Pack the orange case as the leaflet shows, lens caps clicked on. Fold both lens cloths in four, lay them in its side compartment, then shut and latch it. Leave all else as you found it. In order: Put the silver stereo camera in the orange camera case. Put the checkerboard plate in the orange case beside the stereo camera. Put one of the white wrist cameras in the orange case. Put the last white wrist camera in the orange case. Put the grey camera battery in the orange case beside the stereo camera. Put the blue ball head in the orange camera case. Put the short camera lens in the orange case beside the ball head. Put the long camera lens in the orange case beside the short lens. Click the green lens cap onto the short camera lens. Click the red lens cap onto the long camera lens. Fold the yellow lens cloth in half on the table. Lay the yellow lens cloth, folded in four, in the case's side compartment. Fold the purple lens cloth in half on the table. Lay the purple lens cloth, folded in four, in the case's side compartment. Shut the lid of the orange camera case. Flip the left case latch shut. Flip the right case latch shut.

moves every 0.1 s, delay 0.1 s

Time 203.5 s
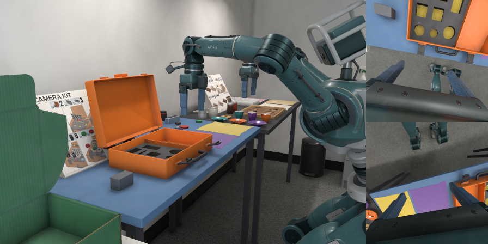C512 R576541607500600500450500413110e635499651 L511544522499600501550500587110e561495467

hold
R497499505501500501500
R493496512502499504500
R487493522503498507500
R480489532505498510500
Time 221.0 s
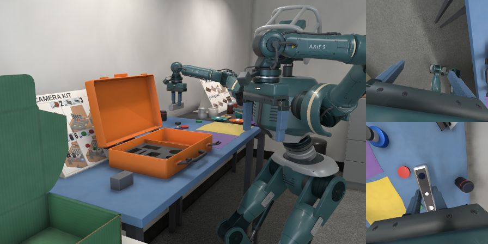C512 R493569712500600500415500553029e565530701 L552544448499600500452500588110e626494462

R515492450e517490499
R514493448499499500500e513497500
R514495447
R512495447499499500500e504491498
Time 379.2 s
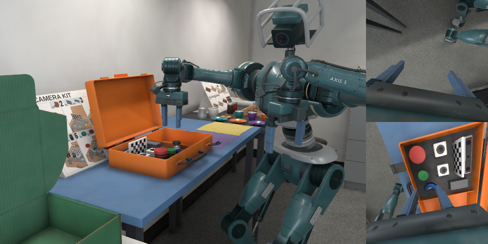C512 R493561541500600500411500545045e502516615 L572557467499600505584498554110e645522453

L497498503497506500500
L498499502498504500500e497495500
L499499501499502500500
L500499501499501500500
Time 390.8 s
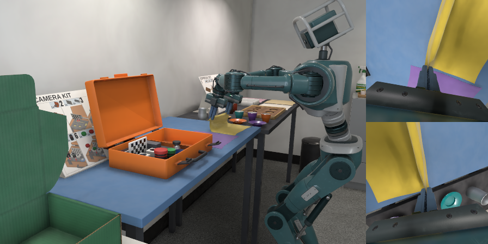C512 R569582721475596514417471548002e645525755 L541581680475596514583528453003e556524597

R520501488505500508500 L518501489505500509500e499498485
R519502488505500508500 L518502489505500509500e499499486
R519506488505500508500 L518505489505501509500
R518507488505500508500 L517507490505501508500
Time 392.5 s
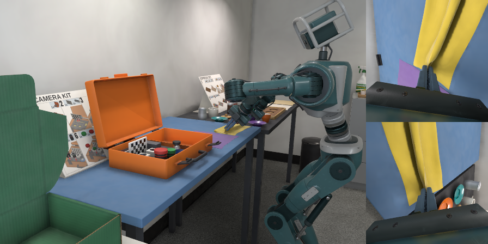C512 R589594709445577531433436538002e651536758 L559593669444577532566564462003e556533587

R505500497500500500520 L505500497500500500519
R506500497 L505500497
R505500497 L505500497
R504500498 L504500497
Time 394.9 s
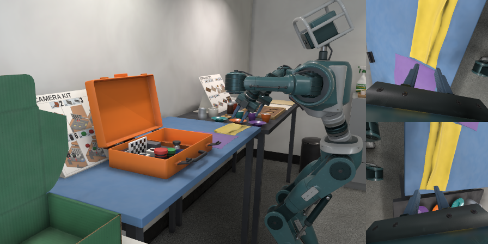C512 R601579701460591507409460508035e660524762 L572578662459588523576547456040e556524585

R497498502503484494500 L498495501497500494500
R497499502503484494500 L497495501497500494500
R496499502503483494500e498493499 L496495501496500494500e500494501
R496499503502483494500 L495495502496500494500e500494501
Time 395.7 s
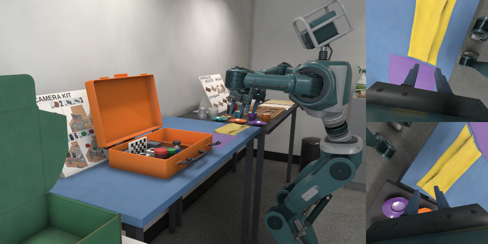C512 R598578703477597498412478458035e658520761 L568573663477597513584526452040e556520585

R494500505503483494500 L490496504497500494500
R494500505503483493500 L489496504496500494500
R494499504502483494500 L488496504496500494500
R493499505502484494500 L487497505497500494500
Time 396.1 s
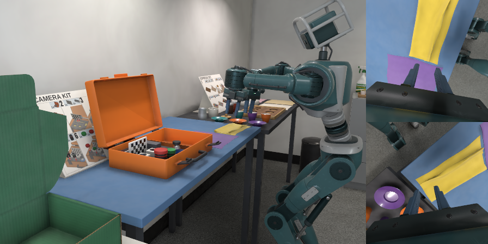C512 R595578705487599497425489435035e654519760 L564571665487599507586514451040e556520587

R493500505503484494500 L488498505497500494500
R494500505503485495500 L489498504497500495500
R495500505502488496500 L490499503497500496500
R496500503501492497500 L493499503498500497500
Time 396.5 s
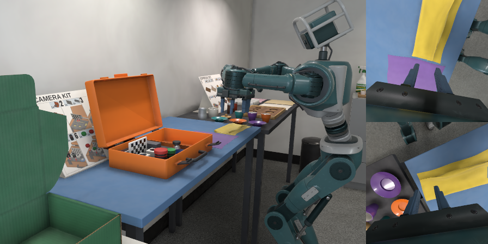C512 R592577707496600499442497418035e650519757 L558570667497600502587504450040e556521590

R497500502501495498500 L495500502499500498500
R499500501501497499500 L497500501
L499500500
hold
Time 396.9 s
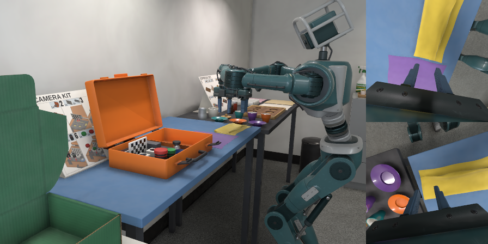C512 R591577708500600501450500413035e648519756 L556570668500600500587500450040e556521592

hold
R499500500500504500493 L501501501500500500493
R499500501500507500500 L501503502
R499501501500511500493 L502506503
R499501500500515500500 L503508503499500500493
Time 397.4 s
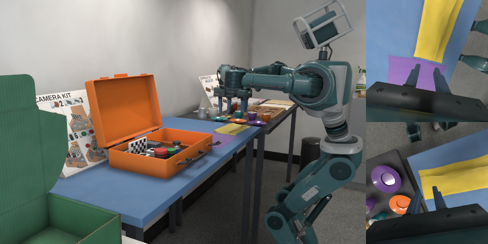C512 R590577708500600501446500416028e648519756 L556571668500600500587500450033e556521593

R499501500500517500493e499496499 L504509503
R499501500500518499500 L503509503500500499493
R499502500500519499500 L503509503
R499503500500519500500 L503509504500500500497
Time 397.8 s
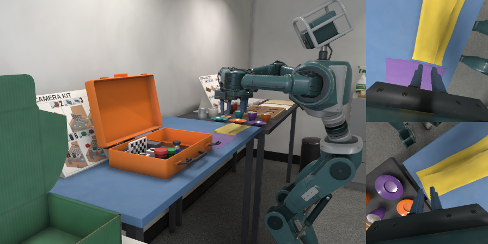C512 R590578708501600501426501432016e647518756 L558574670501600500587499450019e556523594

R499503500500518500500 L503509504
R499503500500518500500 L503509503500500499500
R498504500500518500500 L502509503e500502504
R498504500500518500500 L502510503e500502504
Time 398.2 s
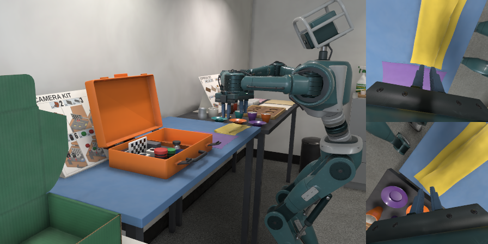C512 R589579708501600500410501456016e646518755 L559578671501600499587498450016e556525596

R498504500500518500500 L503510502499500500500e500503504
R498505499500518500500 L502510502
R498505499500518500500 L501508503
R498506499500518499500 L502509502
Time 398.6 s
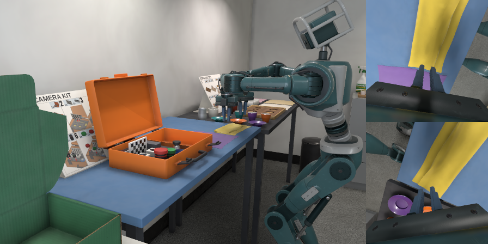C512 R589581708502600500401502483016e645519755 L560583672502600498587498450016e557526598

R498506500500518499500 L502510501500500499500
R498507500500519500500 L501510501
R498507499500519500500 L501510502
R498508499500518500500e497500498 L501510502
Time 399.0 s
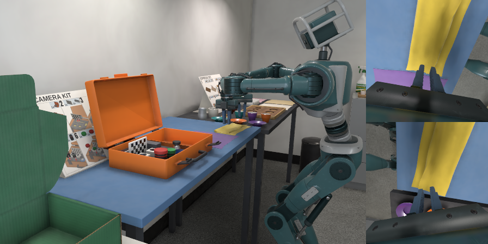C512 R588584708503600499401503512016e644521754 L560587673503600498587497450016e557529599

R498508499500518500500 L501510501
R498508499500518500500 L501509501
R498510499500516500500 L500510501
R497512499500512500500 L500510501
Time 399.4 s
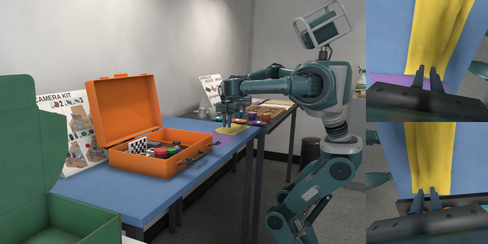C512 R587587707503600498408503539016e643521754 L561591674503600498587497450016e557531599

R497516499500507500500 L501508500
R498518499 L500507500
R499515499 L500506500
R499510499
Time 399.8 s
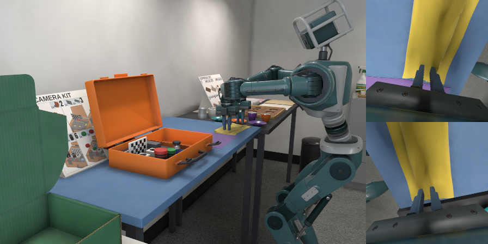C512 R586594707503600498414504550016e642525753 L561595674503600499587497450016e557533600

R499505500 L500501500
hold
hold
hold
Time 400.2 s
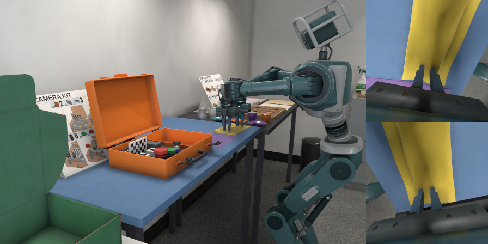C512 R585597706503600498413503550016e641526753 L561596674503600498587497450016e557534600

hold
R500501500 L500501500
L500502500
R500502500 L500502500
R500502499 L500502500
R500502499 L500502500
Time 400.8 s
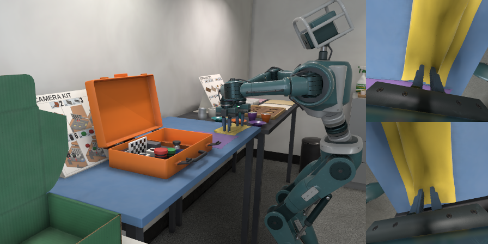C512 R585597706503600498413503550016e641527753 L561597674503600499587497450016e557534600

R500502500 L500502500
L500503500
R501502499 L501503500
R503502498 L503502499
R504502498500500500507 L504502498499500500507
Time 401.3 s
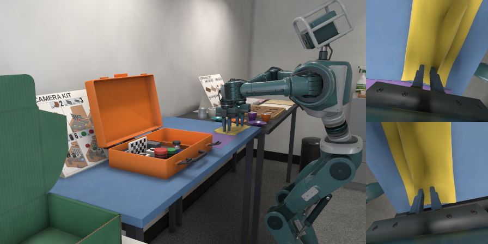C512 R585598706503600498413503550016e641527753 L561597674503600499587497450016e557534600

R504502498 L504502497
R504502498500500499510 L504502497500500500511
R504502498 L504502498
R504502498500500500507 L503502498500500500507
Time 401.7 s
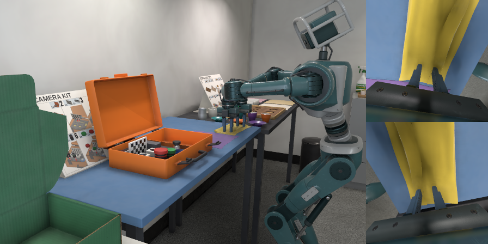C512 R587598705503600498413503550030e642527753 L563597673502600498587497450030e557534599

R504501498 L504501497
R503501499500500500507 L503502498500500499507
R504501498 L504502498
R504501499500500499508 L503502498499499500508
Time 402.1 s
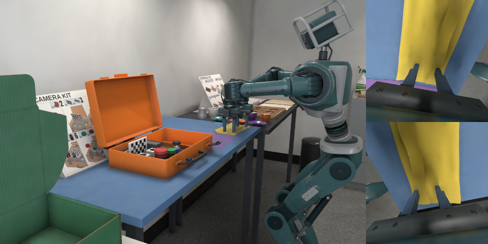C512 R588597704503600498413503550043e642527753 L564597672503600498587497450043e557534598

R504501498 L504502497
R503501499500500500507 L503502498500500500507
R503501498 L504502497
R503501499500500500507 L503502497500500499507
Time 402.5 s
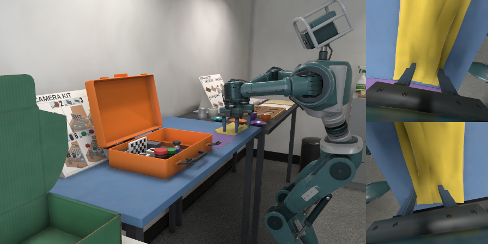C512 R590597703503600498413503550058e643526754 L566597671502600498587497451058e557534598

R504501498 L504501497
R502501499500501499507 L502502498499500500508
R501501499
R500501500499500500500 L500502500
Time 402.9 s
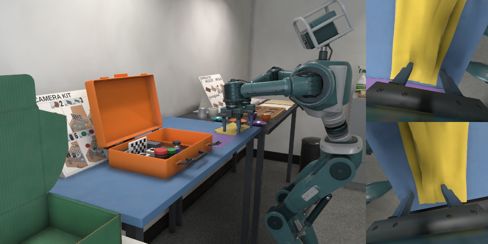C512 R591597703503600499414503550072e643526754 L567597671502600498587497450072e557534597

R500499500 L500502500500500499500
R500498500
hold
hold
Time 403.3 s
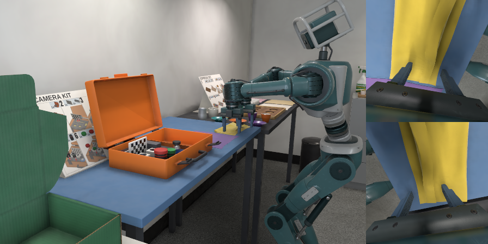C512 R592597703503600498414503550072e644526754 L567597671502600499587497450072e557534597

hold
R501500503
R502500505
R505500507
R507500508
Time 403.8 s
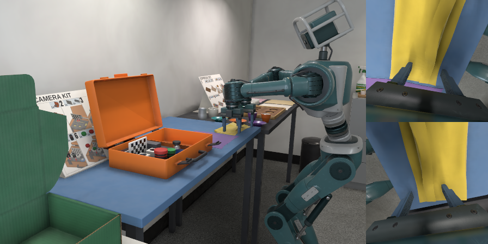C512 R592597704503600498413504550072e644526755 L567597671502600499587497450072e557534597

R507500507
R507500504
R509500500
R511500497
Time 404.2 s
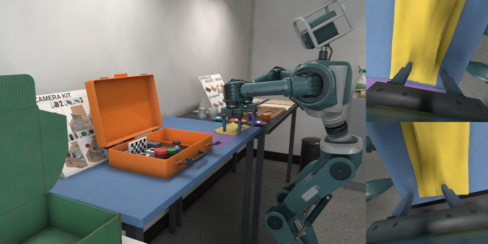C512 R595597706503600498413503550072e648526757 L567597671502600499587497450072e557534597

R511500495
R510500494
R509500493
R509501493
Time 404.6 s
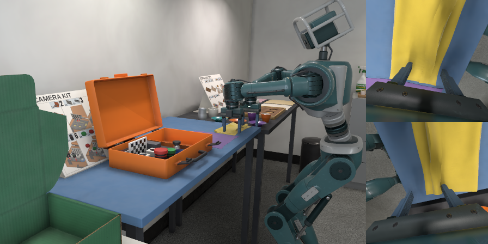C512 R600597705503600498414503550072e650526758 L567597671502600499587497450072e557534597

R509501492
R508500492
R508500491
R507500491
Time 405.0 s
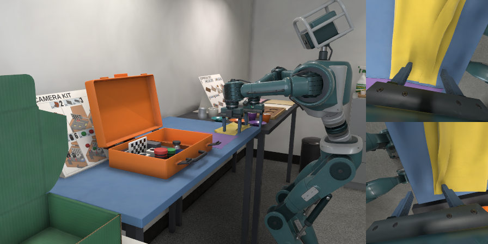C512 R604597701503600498414503550072e650526758 L567597671502600499587497450072e557534597

R506500492
R505500494
R503500496
R502500497
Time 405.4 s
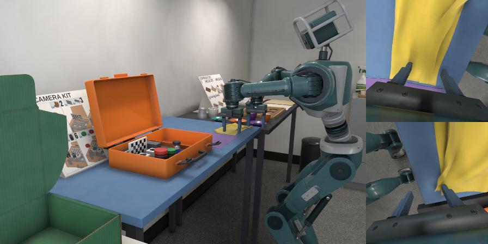C512 R607597698503600498414503550072e650527758 L567597671502600499587497450072e557534597

R501500498
hold
hold
R500495500 L500499500
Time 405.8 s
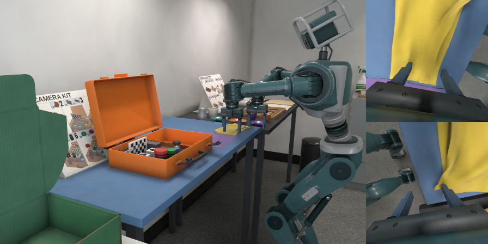C512 R608596697503600498414503550072e649527758 L567597671502600499587497450072e557534597

R501490499500500500493 L500495500
R501486499 L500491500
R500484500500500500493 L499488500500500500493
R494487502500500500493e499491499 L498489500
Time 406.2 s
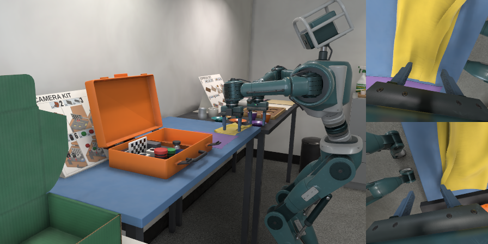C512 R608592697503600498414503550061e650525758 L567594671503600498587497450073e557534597

R488491505500500500493e497492498 L497491501
R482493508500500500493 L493493503500500500493
R477494510501500500493 L489494504
R474496511501499500493 L485496505500500500493
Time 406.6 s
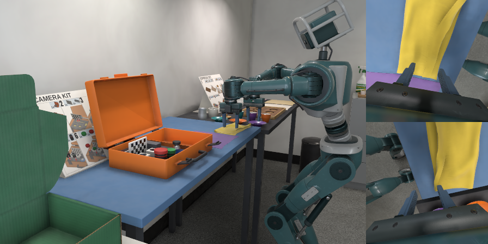C512 R602588699503600498413503550047e649522757 L565590671503600498587497450059e557532597

R473497511500499500493 L483497506
R475499511500500500493 L484498506500500500493
R477501510500500500493 L485499505
R476503509500500500495 L485501505500500500493
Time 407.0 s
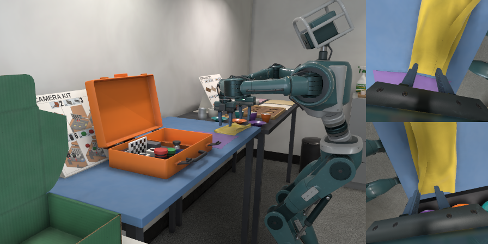C512 R590587704503600499413503549033e644522754 L558589674503600498587497450045e557531599

R475504509 L484503505
R476506510 L485505504500500500493
R477508509 L486506504
R481510508 L489507504
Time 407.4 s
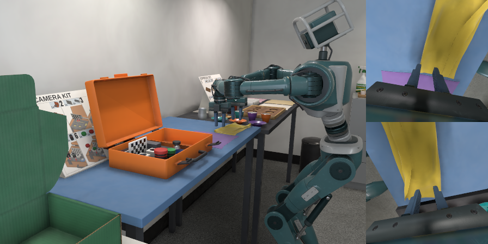C512 R579589708503600498413504549032e639523751 L551591675503600498587496450031e557532601

R485511506 L492508503
R491512504 L496509501
R496512503 L498509500
R499511501 L499507501
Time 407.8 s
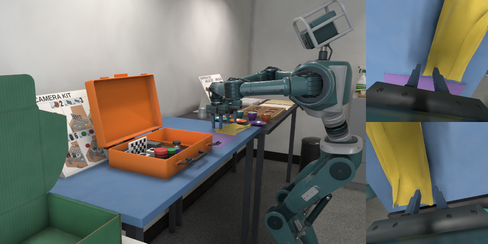C512 R573594710503600498413504549032e636526748 L548594676503600498587496450031e558533603

R499508500 L500505501
R499505500 L500504500
R500504500 L500504499e500499499
R500503500 L500503500e500498500
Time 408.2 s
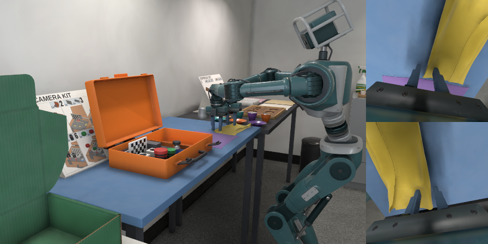C512 R573597710503600498413504549032e635528748 L548597677503600498587497450031e558535604

R500503500 L500502500
R500503500 L500503500
R500503500 L500503500
hold
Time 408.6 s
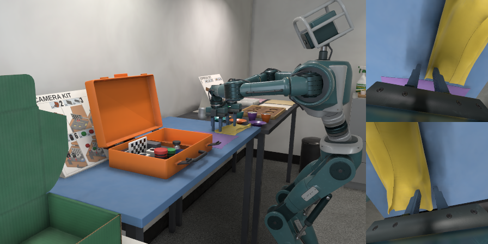C512 R573598710503600498413503550032e635529748 L548597677503600498587497450031e558535604

L500503500
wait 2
R501503499 L502503499
R502503499501500500495 L503503498500500500495
R503503499 L504503498
R503503498500500500495 L504502498500500500495
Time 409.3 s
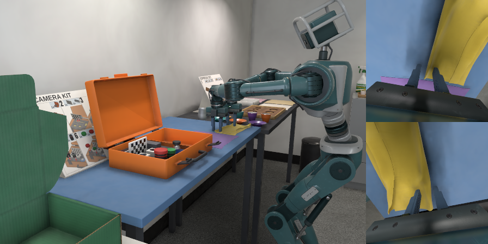C512 R573598710503600499413503550031e635529748 L548597676503600498587497450027e558535603

R502503499500500500495 L503503498500500499495
R503503498 L503503498500500499495
R503503499500500500495 L504502498500500500495
R503503499 L504503498500500500495
